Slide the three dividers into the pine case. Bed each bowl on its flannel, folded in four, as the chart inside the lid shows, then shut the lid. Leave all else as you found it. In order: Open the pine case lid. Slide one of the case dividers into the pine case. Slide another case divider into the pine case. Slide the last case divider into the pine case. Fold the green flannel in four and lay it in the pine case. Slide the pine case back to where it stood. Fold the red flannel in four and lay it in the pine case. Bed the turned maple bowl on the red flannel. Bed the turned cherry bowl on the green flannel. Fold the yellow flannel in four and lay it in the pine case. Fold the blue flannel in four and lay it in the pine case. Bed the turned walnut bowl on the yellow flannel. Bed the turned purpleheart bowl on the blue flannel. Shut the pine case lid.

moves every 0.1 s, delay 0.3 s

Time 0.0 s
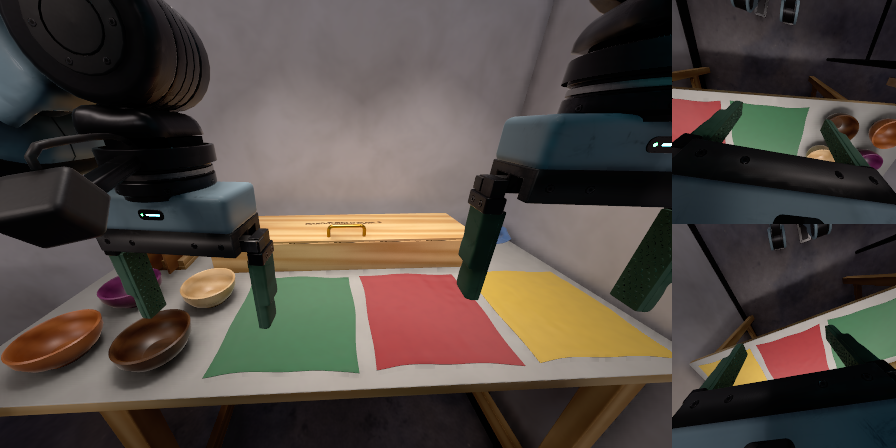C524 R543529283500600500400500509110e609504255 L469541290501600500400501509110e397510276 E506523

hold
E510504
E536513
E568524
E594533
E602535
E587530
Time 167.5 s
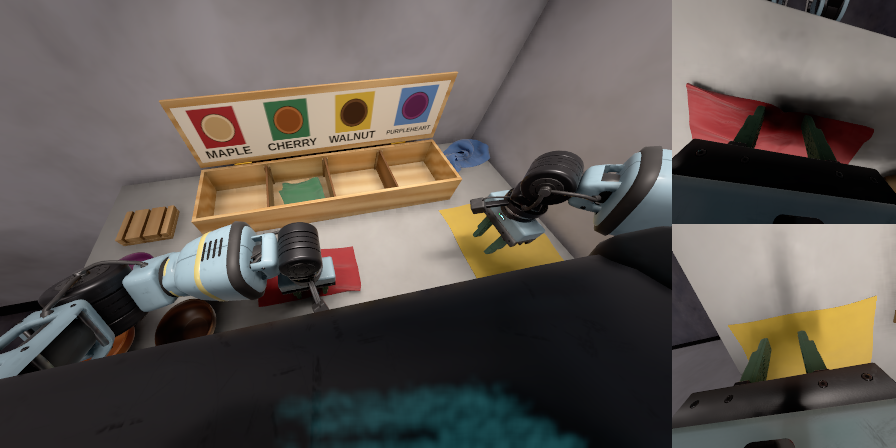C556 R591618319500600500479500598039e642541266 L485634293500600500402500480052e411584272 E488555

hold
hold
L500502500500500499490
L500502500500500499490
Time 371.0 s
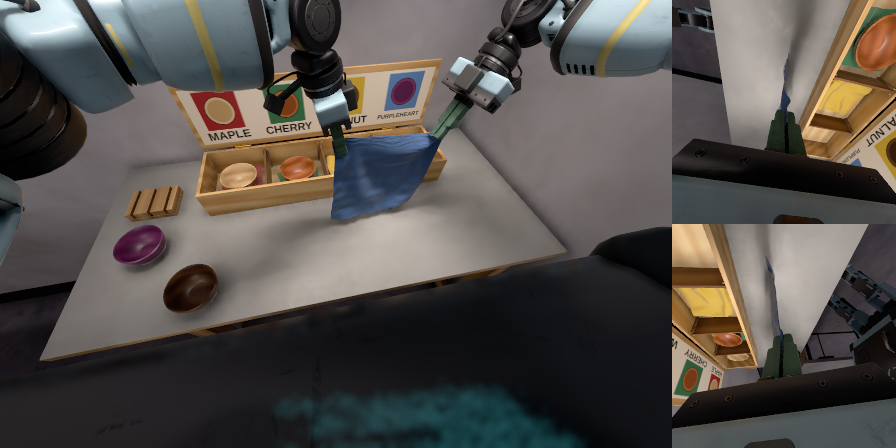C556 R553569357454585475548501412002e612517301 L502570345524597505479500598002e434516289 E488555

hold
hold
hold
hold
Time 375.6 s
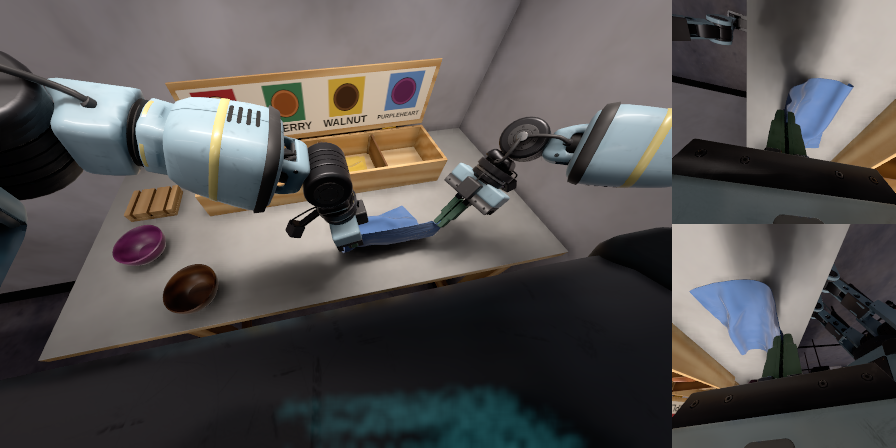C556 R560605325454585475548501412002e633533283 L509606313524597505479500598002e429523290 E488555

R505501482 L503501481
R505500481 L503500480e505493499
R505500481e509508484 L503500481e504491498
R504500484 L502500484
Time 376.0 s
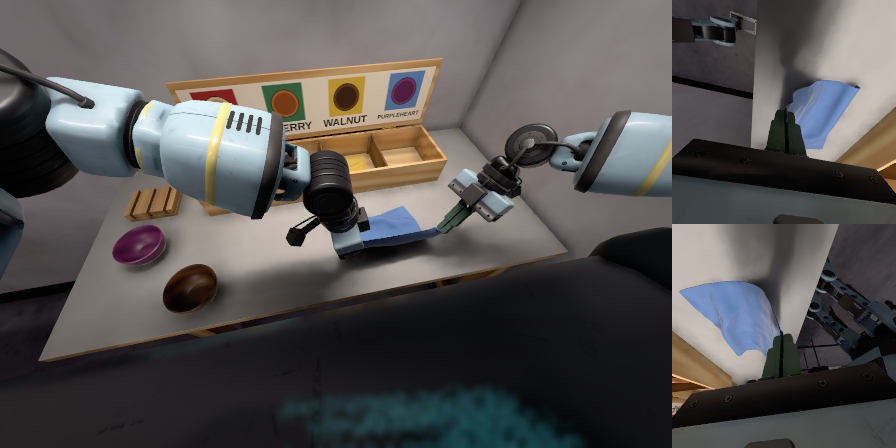C556 R562606320454585475548501412002e636534279 L510607308524597505479500598002e429522290 E488555

R503500488 L502500488
R501500494 L501500494
hold
hold
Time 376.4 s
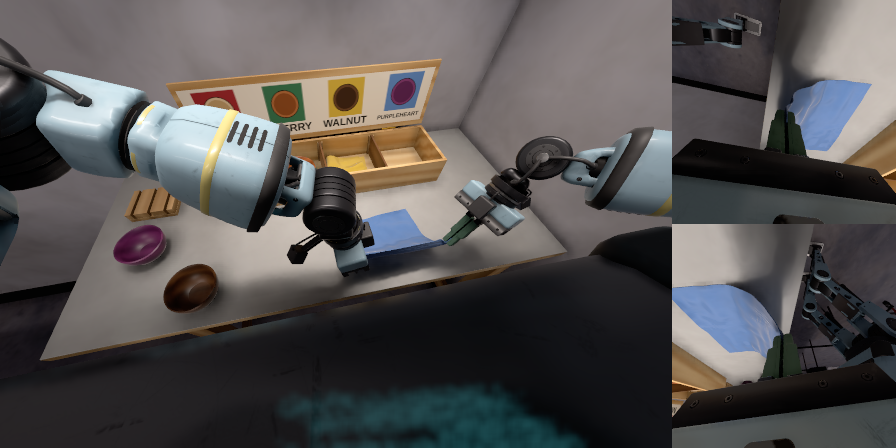C556 R563606313454585475548501412002e639537273 L511607301524597505479500598002e430520290 E488555

hold
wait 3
R497499510498500499500 L496500507497499499500
R493499520497500499500 L493499515495499499500
R489502528496500499500 L490501522493498499500
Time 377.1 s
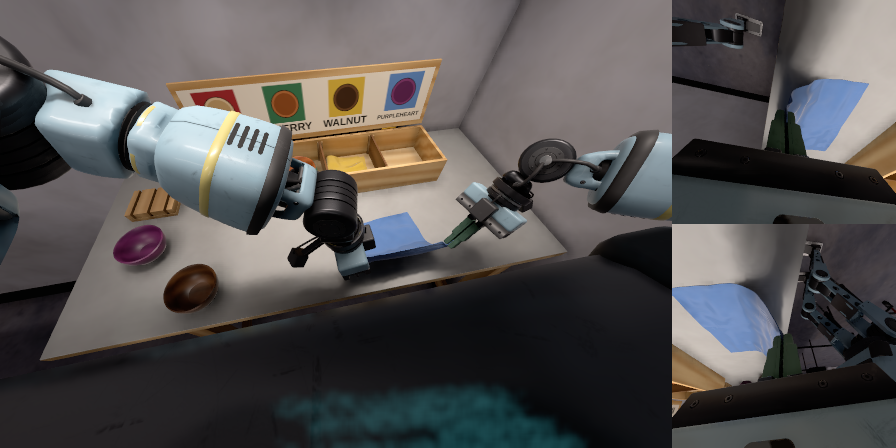C556 R563606311454585475548500412002e640538271 L512607300524597505479500598002e431519290 E488555

R488505532496500499500 L488504525492498498500
R487509534495500499500 L487509527491498498500
R486513535496500499500 L488513527490498498500
R487518535496500498500e467503536 L488518527491497498500e498526502
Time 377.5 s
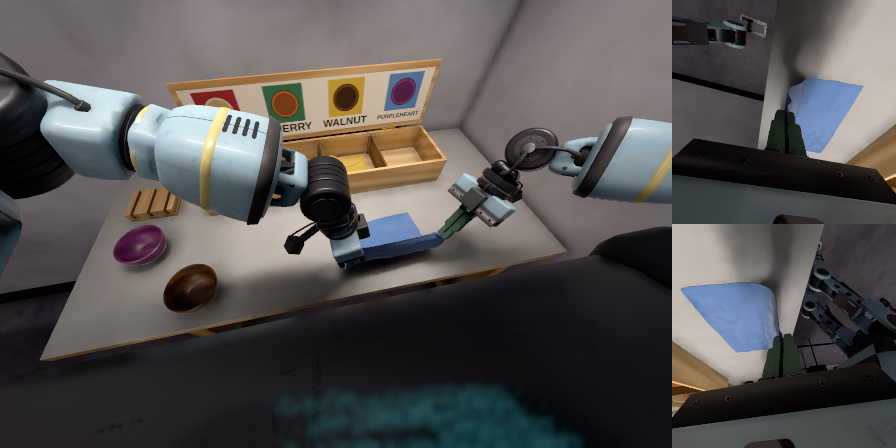C556 R560606319455585472548497412002e635536280 L509607305525597499478507597002e427523290 E488555

R488522534496500498500 L488521526492497497500e500526501
R489525532496500499500 L490524525492498498500e506529501
R491527530496501499500 L492526524492498498500e512530501
R494528526497501499500 L495528520494498498500
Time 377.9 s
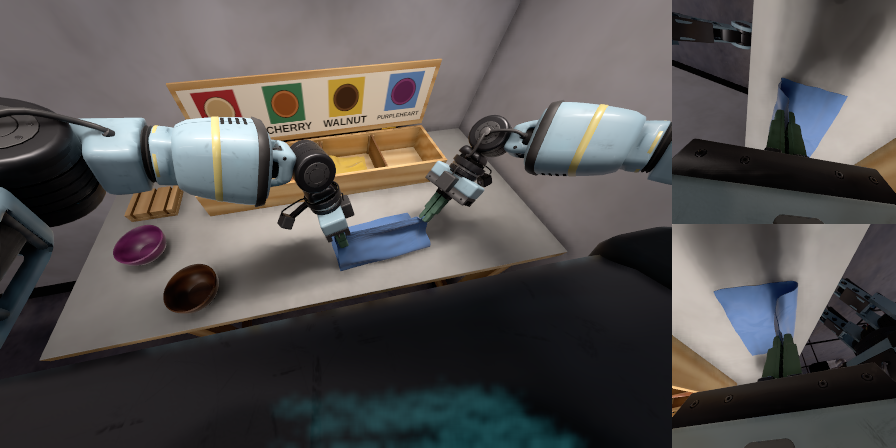C556 R554611334456583465548489413002e622537296 L503613317529595486475521594002e424535291 E488555

R496525522498500499500 L497525517495499499500
R498520516 L497520513496499499500
R499515511499500499500 L498514509
R500508506 L499508504
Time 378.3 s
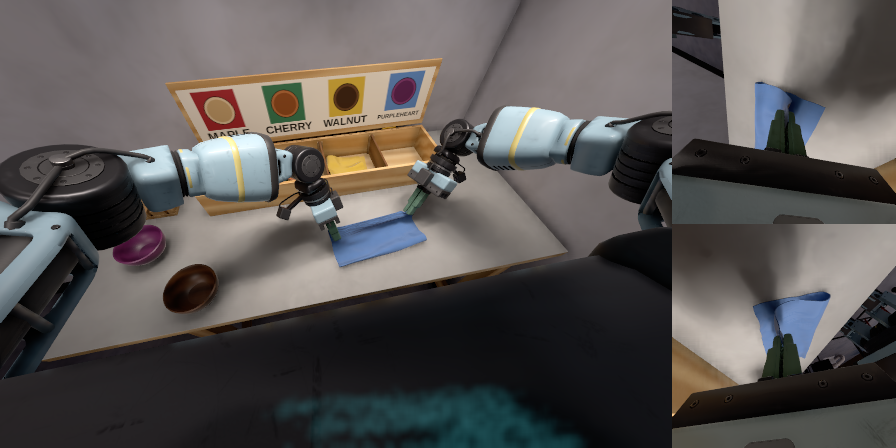C556 R549623347457581460548483414002e606544307 L500624327533591476473533590002e428548291 E488555

L500503501500500501500
L500500500
hold
R501500500500500499516 L500500500500500500516
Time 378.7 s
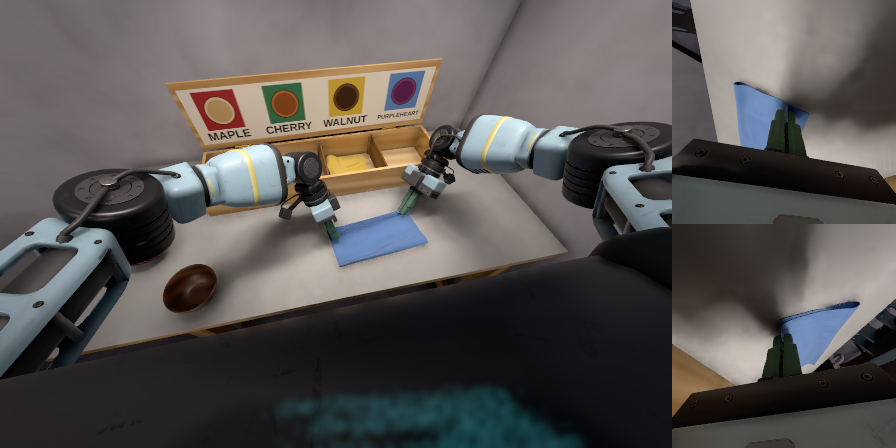C556 R548630352457580458548481414002e598550311 L499631331535590473473537589002e433555290 E488555

R502499499502500500500 L499499502
R502497498504500501519 L499497503500500500516
R501493502508500502500 L499493507503500501500
R501488507512500502504 L497489510507500502504
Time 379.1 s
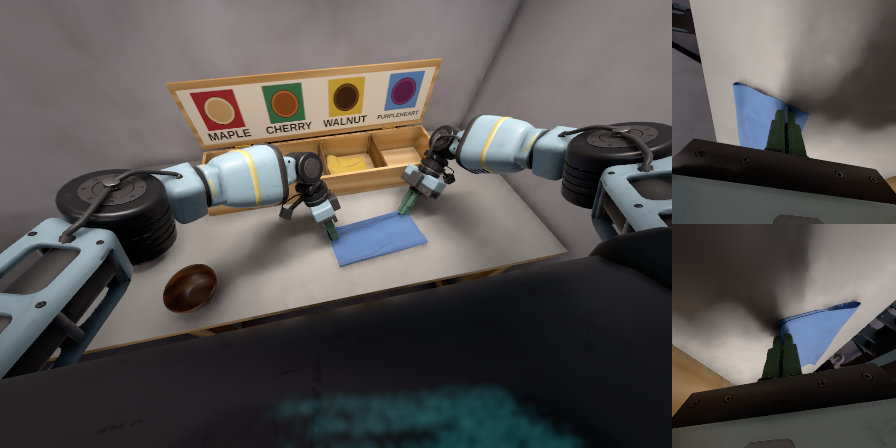C556 R548630352458581459548481414003e598550311 L499631331534590473473537589006e433555291 E488555

R502481508514500499500 L493483509511500503500
R503477506513500497500 L491479506513500504500e482470501
R501484503508500498500 L494485503e489477500
R501495500 L498495500502500501500e497493500
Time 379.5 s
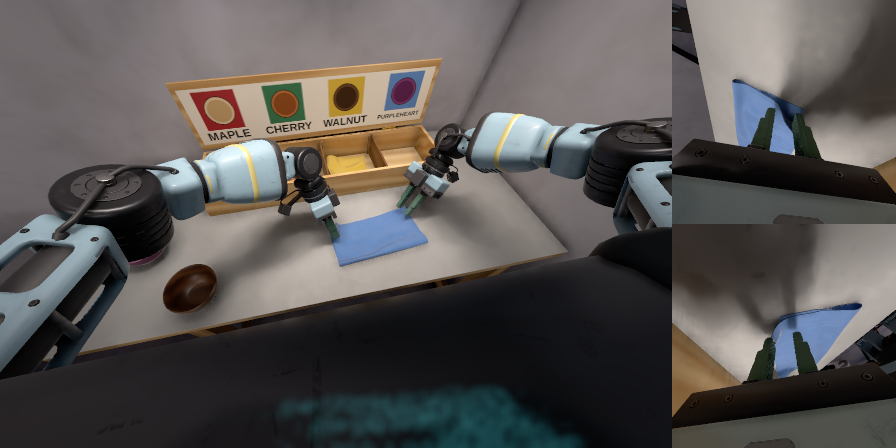C556 R549627353456584468548492413026e605547308 L498628334533592478472532590026e432552291 E488555

hold
R500499501
hold
hold
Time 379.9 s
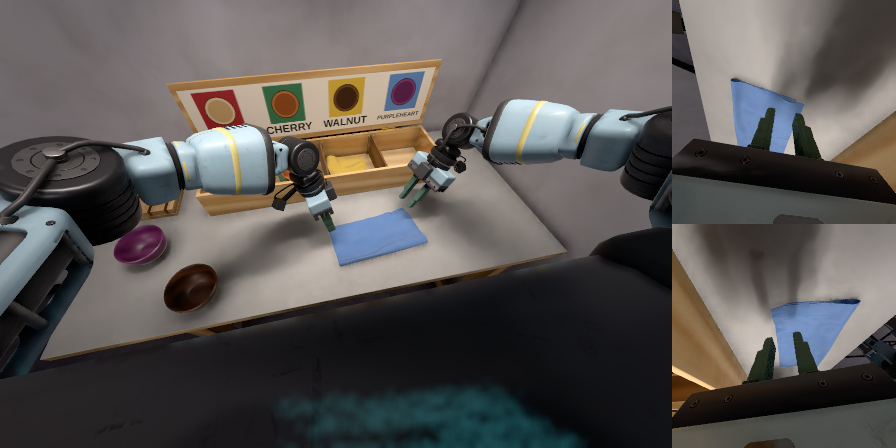C556 R550621355458588479548502412026e610541306 L495622335529595489471520594026e428544291 E488555

hold
hold
hold
R499499498501497498500 L493497498502497502500
